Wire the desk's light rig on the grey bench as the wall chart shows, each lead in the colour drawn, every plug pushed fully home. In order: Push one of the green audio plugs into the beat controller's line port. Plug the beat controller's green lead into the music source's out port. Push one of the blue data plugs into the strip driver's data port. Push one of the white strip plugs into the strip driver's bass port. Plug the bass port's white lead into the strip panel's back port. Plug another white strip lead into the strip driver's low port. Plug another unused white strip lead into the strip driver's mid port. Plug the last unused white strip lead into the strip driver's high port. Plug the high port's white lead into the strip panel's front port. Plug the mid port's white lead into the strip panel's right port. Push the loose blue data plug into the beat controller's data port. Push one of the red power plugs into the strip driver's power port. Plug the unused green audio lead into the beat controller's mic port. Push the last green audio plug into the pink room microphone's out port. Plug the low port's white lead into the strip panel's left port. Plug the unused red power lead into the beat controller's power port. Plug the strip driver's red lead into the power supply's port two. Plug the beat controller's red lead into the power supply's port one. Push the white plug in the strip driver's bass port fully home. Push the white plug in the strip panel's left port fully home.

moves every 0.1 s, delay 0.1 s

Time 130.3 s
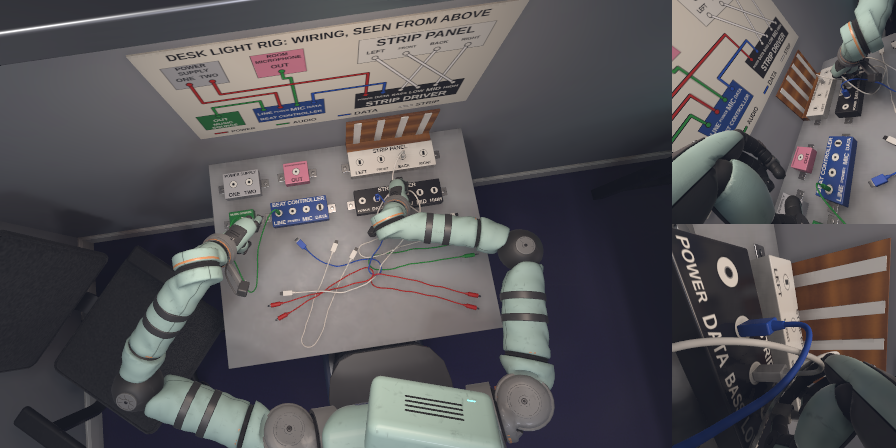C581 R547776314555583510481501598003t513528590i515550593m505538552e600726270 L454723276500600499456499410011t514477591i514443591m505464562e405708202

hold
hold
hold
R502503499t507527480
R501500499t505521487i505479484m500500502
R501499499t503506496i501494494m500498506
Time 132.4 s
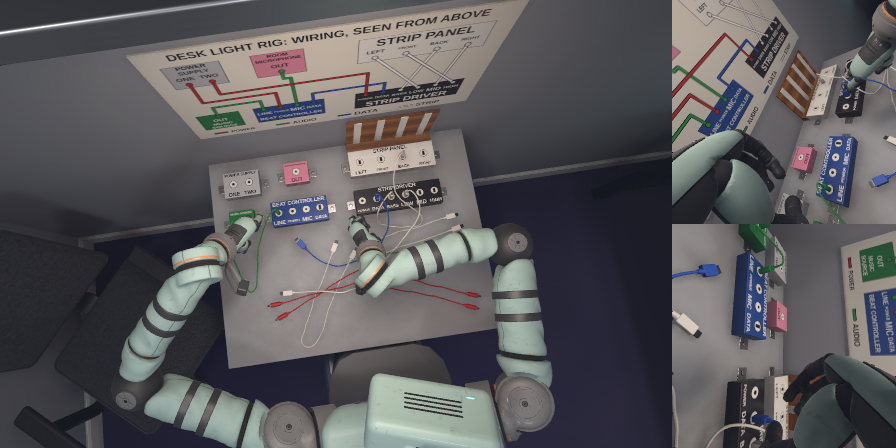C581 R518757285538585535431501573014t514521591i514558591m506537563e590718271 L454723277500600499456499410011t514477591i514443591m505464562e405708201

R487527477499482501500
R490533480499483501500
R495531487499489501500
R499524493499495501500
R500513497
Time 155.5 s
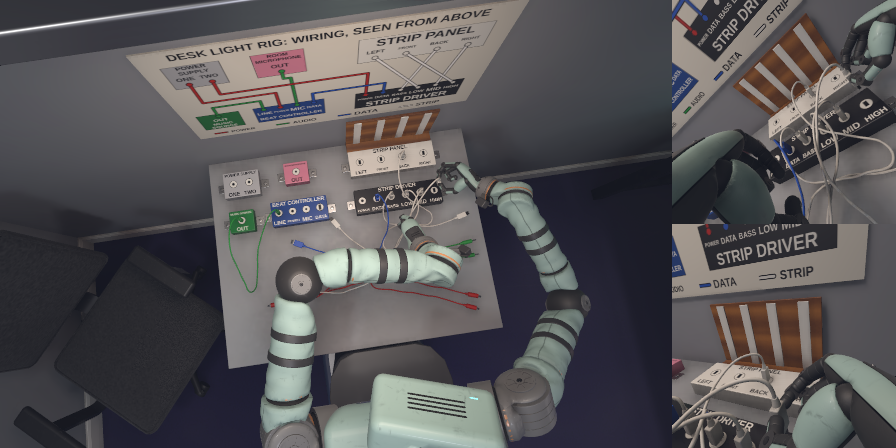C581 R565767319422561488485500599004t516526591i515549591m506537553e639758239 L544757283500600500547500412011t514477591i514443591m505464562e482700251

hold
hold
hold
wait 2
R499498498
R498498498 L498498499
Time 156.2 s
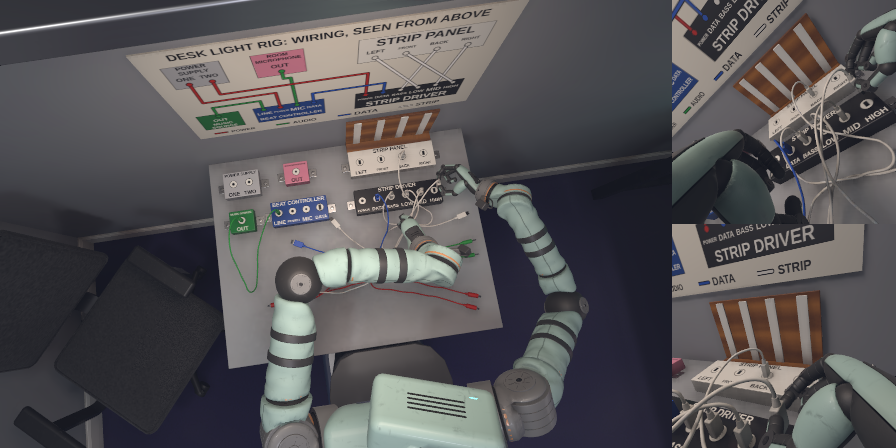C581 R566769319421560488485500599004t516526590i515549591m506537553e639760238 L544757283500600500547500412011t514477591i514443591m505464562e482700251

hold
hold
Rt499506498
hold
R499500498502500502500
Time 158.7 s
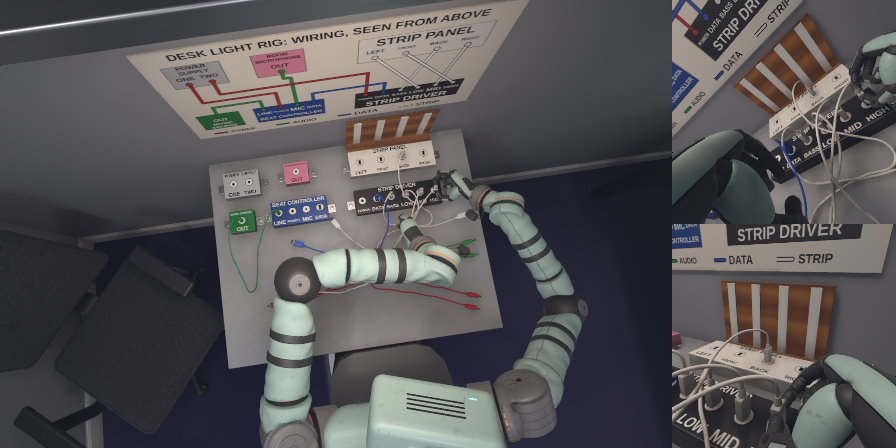C581 R565775317433574494482491598004t516527591i516548592m506537553e639761236 L543756283500600500547500412011t514477591i514443591m505464562e481700251

R499498500503500484500
R499498500502500487500
hold
R500499499
hold
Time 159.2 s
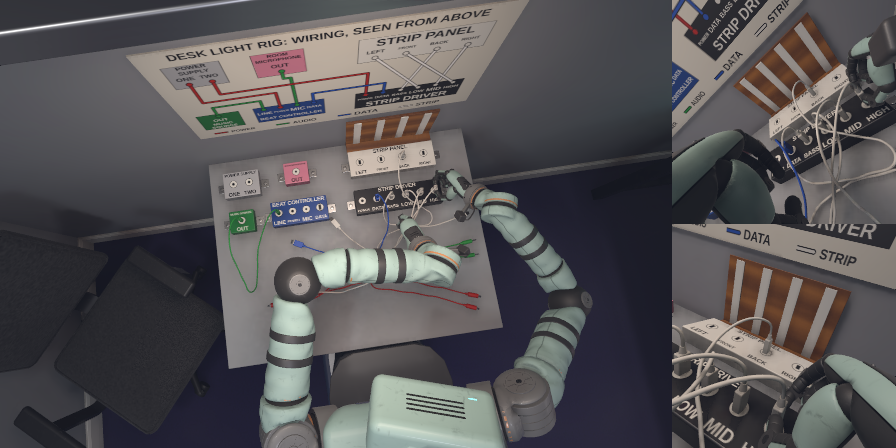C581 R565775317450587497480492598004t516526591i515548592m506537553e639756241 L543756283500600500547500412011t514477591i514443591m505464562e481700251

hold
R500500499t501525483i505478481
R500502499501500501500t502527481i506476479
R500503499501500502500t502528480i506475478
R500504499501500502500e496509496
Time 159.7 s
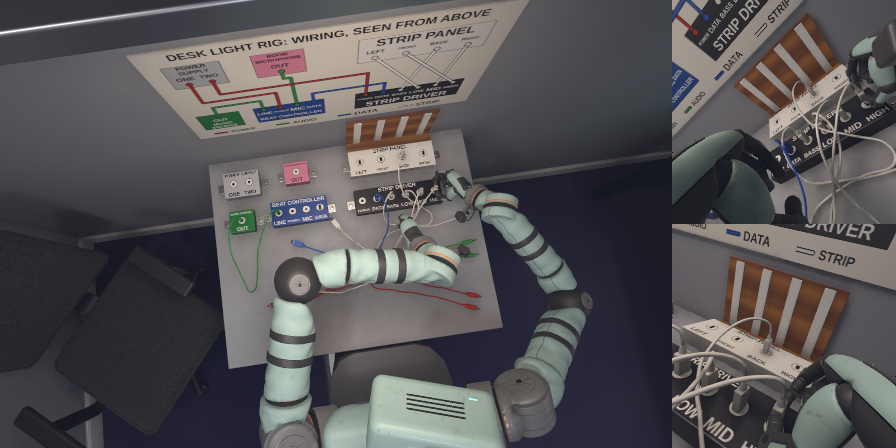C581 R566775317449586498480491598004t517526591i516548592m506537553e639756240 L543756283500600500547500412011t514477591i514443591m505464562e481700251

R500504500501500502500
R499504500501500502500
R499505500
R499506500
R499506500
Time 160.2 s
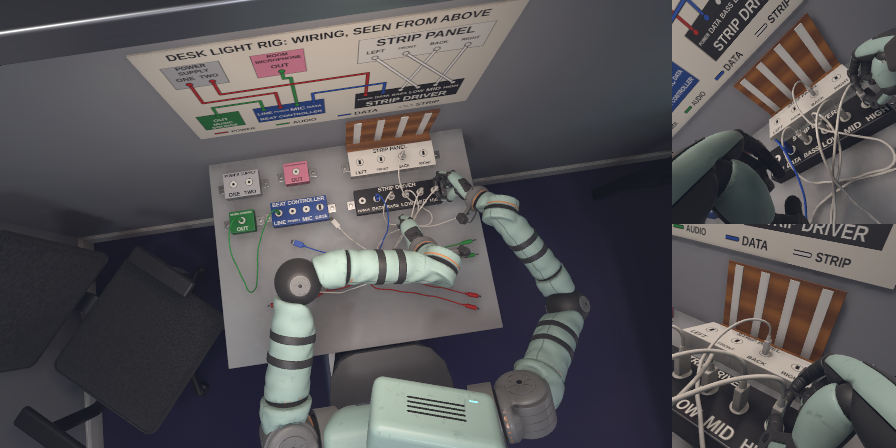C581 R566776317447585499481489597003t517527591i516549592m506537553e639758239 L543756283500600500547500412011t514477591i514443591m505464562e481700251

R499507500
hold
R499506500
R499505500
R498506500
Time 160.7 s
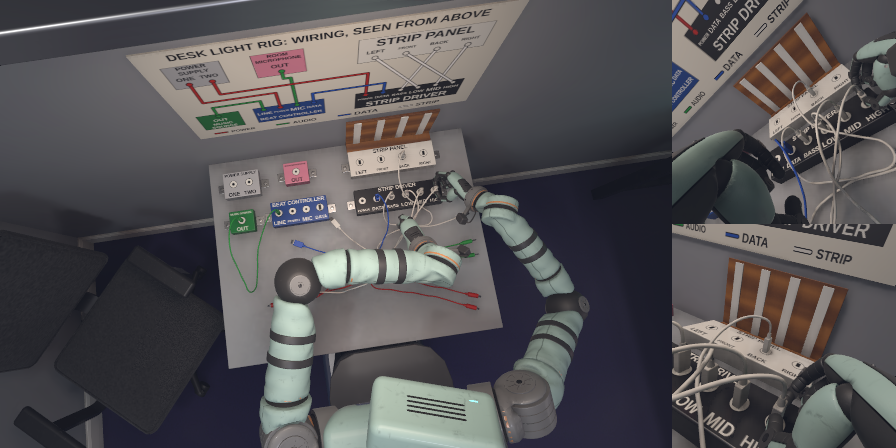C581 R566777317447585499481489597003t517527591i516549592m506537553e639759238 L543756283500600500547500412011t514477591i514443591m505464562e481700251

R498507500
R498508500
R498509500
hold
hold
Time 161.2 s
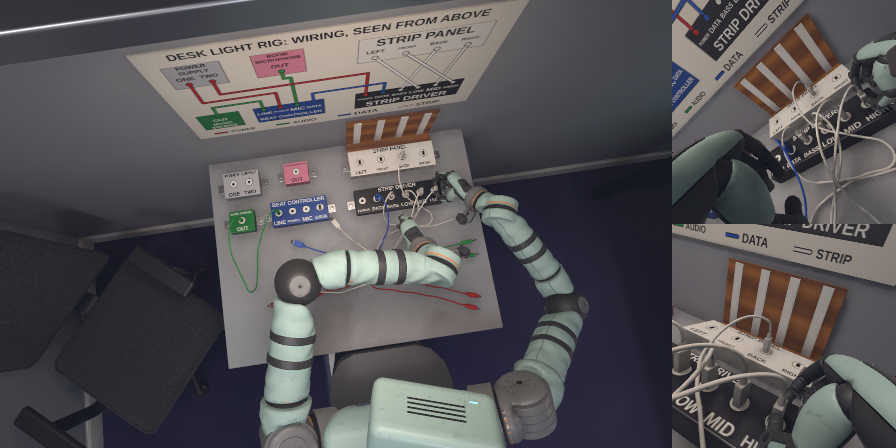C581 R566777317446584499481489597003t517527591i516549592m506537553e639759238 L543756283500600500547500412011t514477591i514443591m505464562e481700251

R499504499t501516492i503485491 L495497499500504500500
R499499499t499500500i500499500 L488495498501508500500
R499498499t500499500i500501500 L475491495501512500500
R500496498499500500500t499498500i500502500 L465487491500516500500
R504486499494500500500t500498500i500503500 L458488489500518500500e443511493
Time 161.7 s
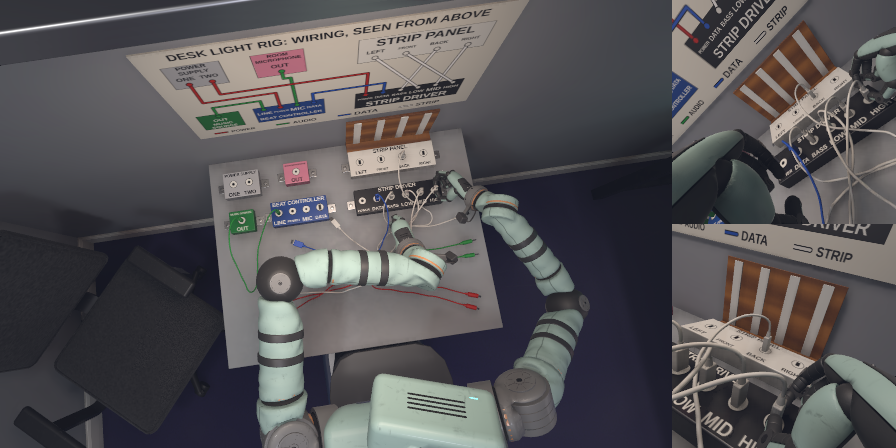C581 R566777318447585498481490598005t517526591i515550592m506537553e639759239 L536754282500600501534501406011t514477591i514443591m505464562e473700251

R509476500490499498500t500497500i500503500 L456490489500518500500e442518489
R515470497493499494500t498494500i499507500m500499504 L456497489499517501500
R519468494499499490500t498496500m500500505 L460504490499516501500
R518473491502498486500t498498500m500500506 L473510493500512500500
R514482489503497484500m500500505 L485514496500507500500
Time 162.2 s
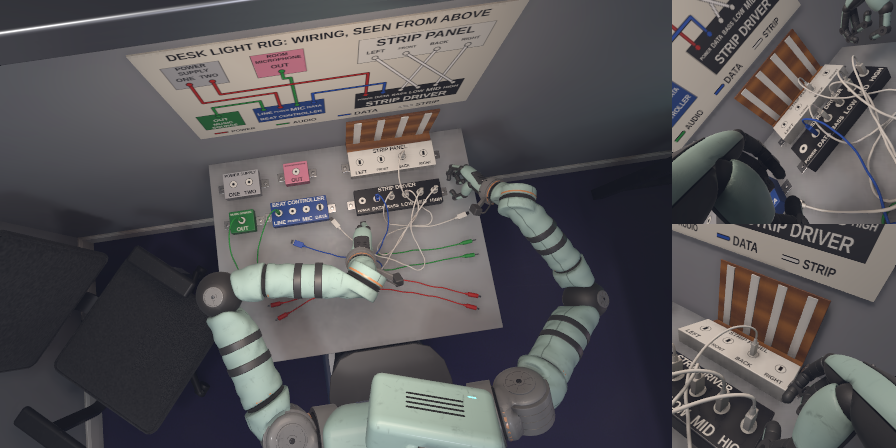C581 R574765316457590491479500598014t515520591i514557592m506537557e644747242 L514753277500600501503501400011t514477591i514443591m505464562e442708244

R511489490504496483500m499500504 L494510498
R510494490504496482500t499501500 L498503499499501500500
R509497489504497483500m500500502
R507499488505497483500 L500499499500500500500
R505501488505497482500
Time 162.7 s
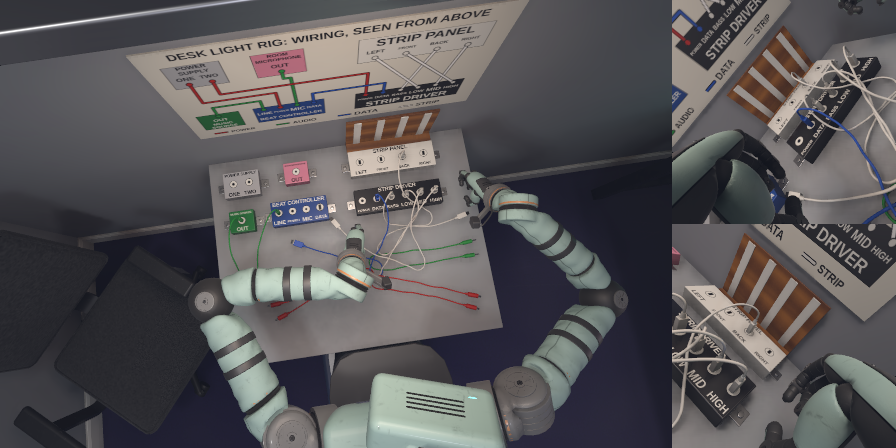C581 R581761311488599497474500596014t514521591i514558592m505537562e647736243 L511757276500600500498500400011t514477591i514443591m505464562e436713241

R505503488505497483500
R504506488505497483500
R504508488505497483500
R503510489505497483500
R503512489505497483500
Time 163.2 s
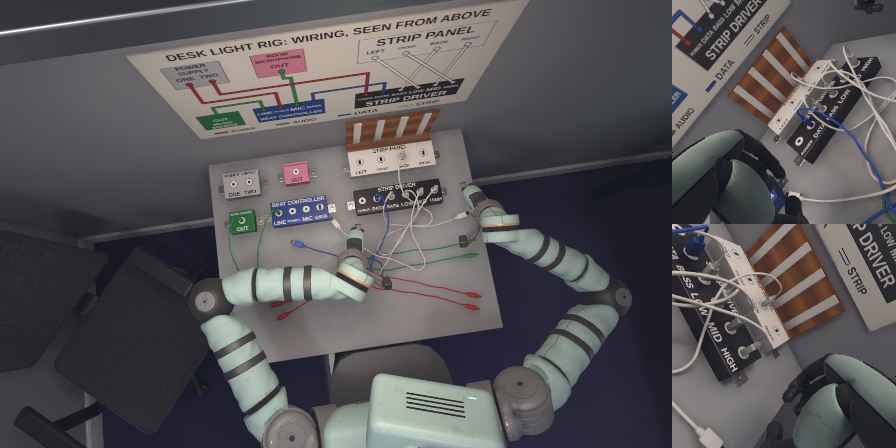C581 R585765305521597507468500595013t514521591i514558592m506537562e648733244 L511757276500600500498500400011t514477591i514443591m505464562e437713242

R502516489506497483500
R502518490506497484500
R501518493504498489500
R500516496502499494500
R500509498
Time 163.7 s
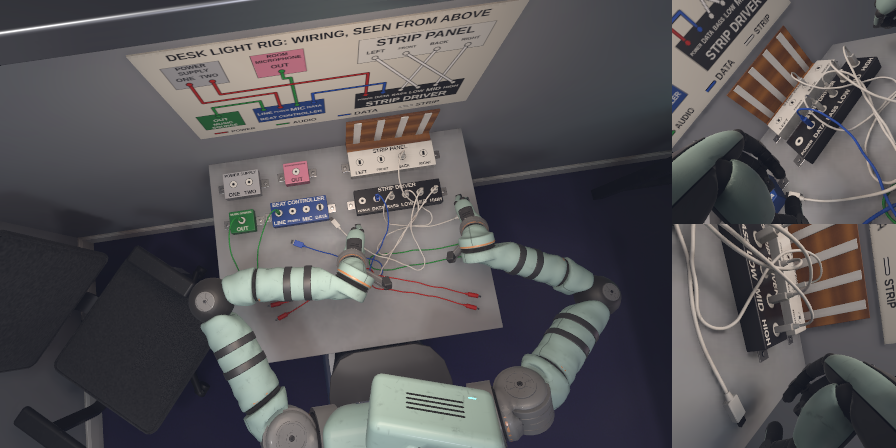C581 R587774301545588517464500593013t514521591i514558592m506537562e645738245 L511757276500600500498500400011t514477591i514443591m505464562e437713242

R499501498500500499500
hold
hold
R499503499502500496500
R498508499504500492500
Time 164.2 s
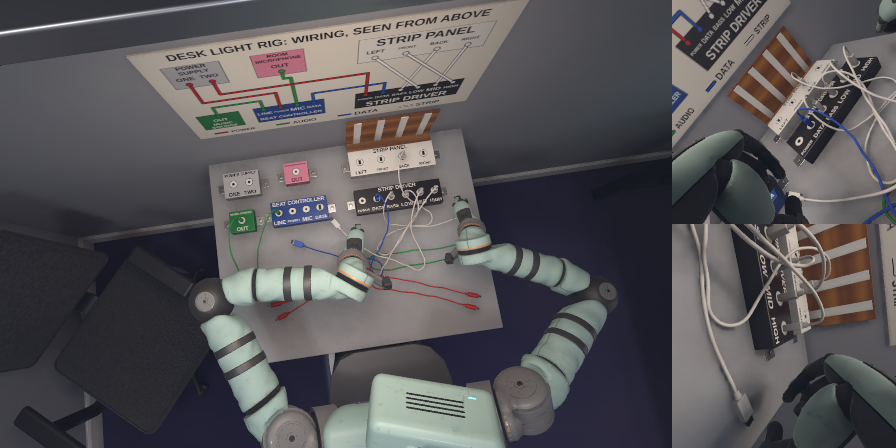C581 R587776301547586518463500593013t514521591i514558592m506537562e645740245 L511757276500600500498500400011t514477591i514443591m505464562e437713242

R498510498504500491500
R497511498504500490500
R497514498504499490500
R497517498504499490500
R499513498503500493500
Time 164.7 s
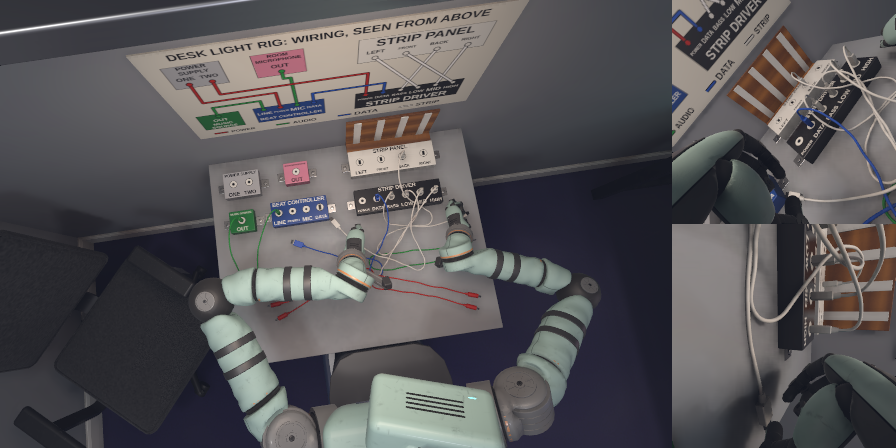C581 R586783301562575525463500593013t514521591i514558592m506537562e640746246 L511757276500600500498500400011t514477591i514443591m505464562e437713242

R499506498
hold
R500500499
Ri500500499
hold
Rt501502500i500497500
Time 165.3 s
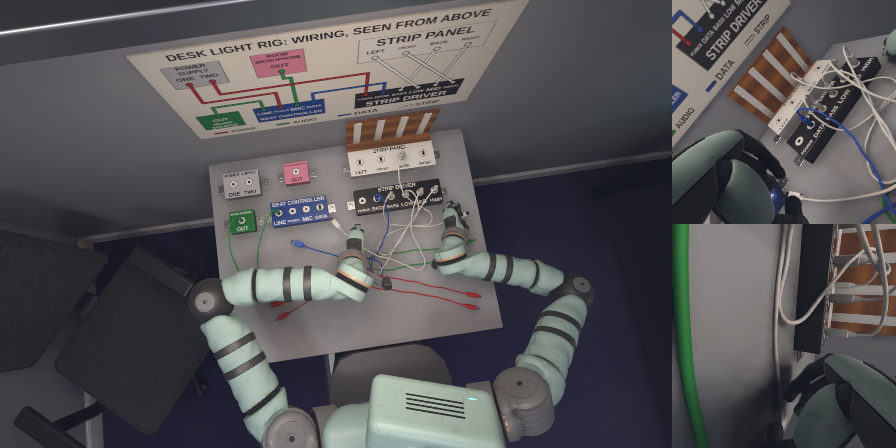C581 R586786300565572526463500593013t513521591i514558591m506537562e638749246 L511757276500600500498500400011t514477591i514443591m505464562e437714242

Rt501505500i500495500
hold
Ri500495500
Ri501495500
hold
Rt501502500i501495500
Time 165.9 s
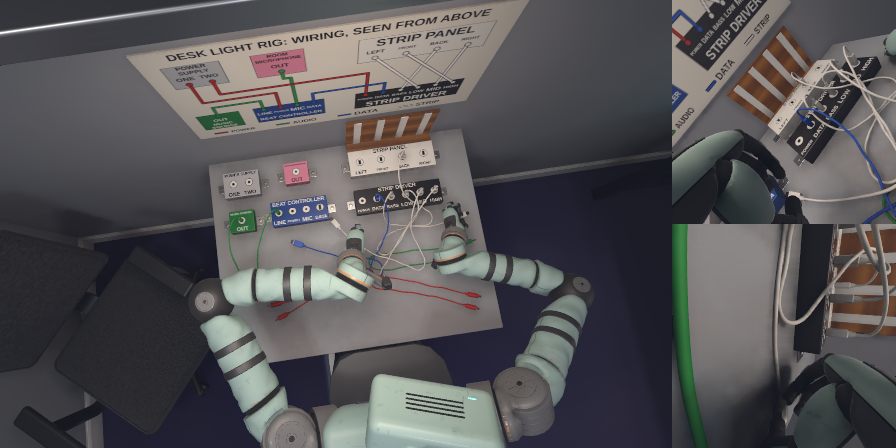C581 R586786301565572526463500593006t514526590i515553591m506537562e638749246 L511757276500600500498500400011t514477591i514443591m505464562e437714242

hold
Rt501499500i500499500
R500500499t501503498i501496498m500500498
Rt501507496i501493496m500500497
Rt501509496i501492496
Rt501509496i501491496m500500497
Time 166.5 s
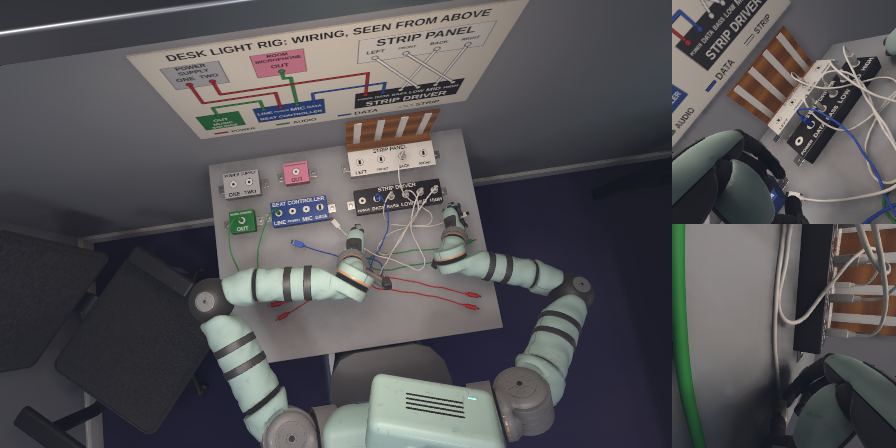C581 R586786301565572526463500593004t514527590i515550591m506537561e638749247 L511757276500600500498500400011t514477591i514443591m505464562e437714242

Ri502491496m500500497
hold
Rm500500497
hold
R500499499t501511495i501489494m500500498
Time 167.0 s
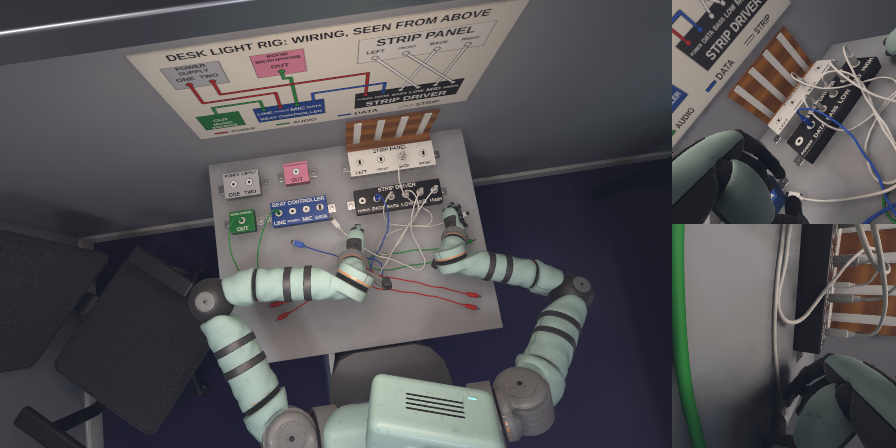C581 R586786301565571526463500593003t514527590i516550591m506537557e638749247 L511757276500600500498500400011t514477591i514443591m505464562e437714242

R500494499t502513494i502487493m500500498
R500485500
R499471500t501510496i502490495m500501498
R498460501t501506497i501493497
R498455502499501501500t501507497
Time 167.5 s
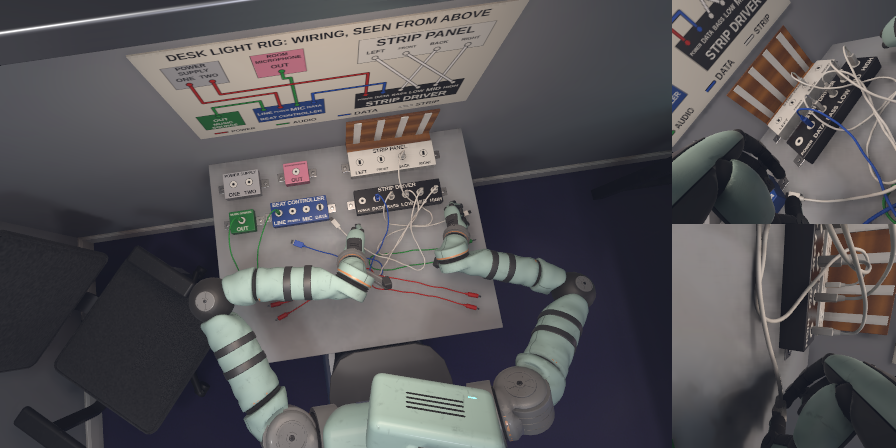C581 R586780301565572526463500593004t514527590i515549591m506537554e638747247 L511757276500600500498500400011t514477591i514443591m505464562e437713242

R498455503t501509496i502491495e496481511
R496456505499501501500t501510495i502490494e494479513
R493456507499501502500t501509496i502491495
R488458510499501503500t501507497i502493496
R482461513499502503500i501493496
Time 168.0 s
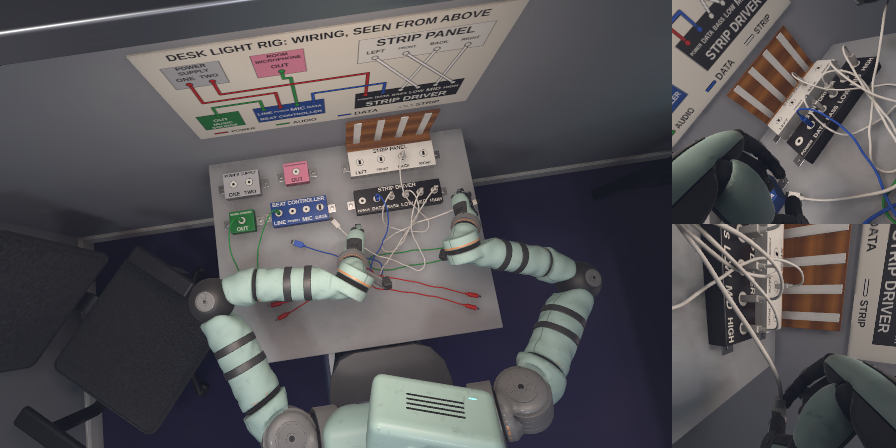C581 R584756304563574524464501593004t514527590i515549592m506538553e635737253 L511757276500600500498500400011t514477591i514443591m505464562e437713241

R478464515500502503500t501506497
R474468516500501503500
R471473517499501503500t501507497e469481518
R469478519499501503500e467480516
R466482520500501503500t501509496i502492495
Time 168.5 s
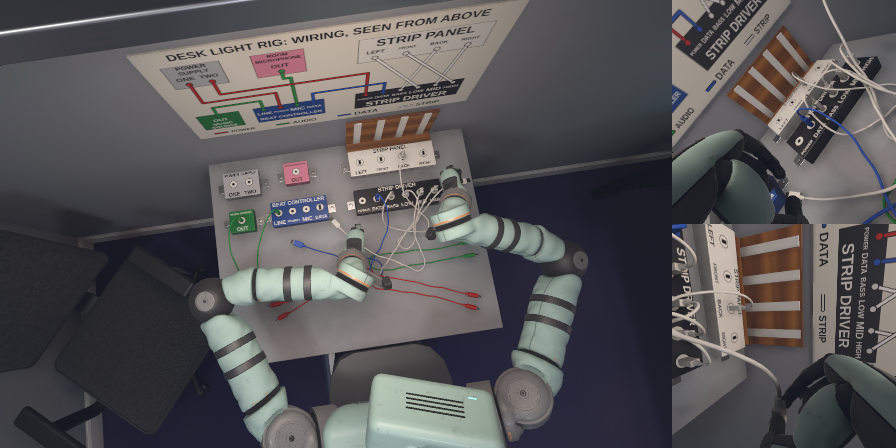C581 R572739313559578520467501594004t515527590i515549591m506538553e621726264 L511757276500600500498500400011t514477591i514443591m505464562e437713242

R464486520500501503500t501510495i502490494
R463490520500501503500t501512495i502489494
R464493519t501513494i502488493
R467495517501500502500t501515493i503487492
R473496513 L500498498
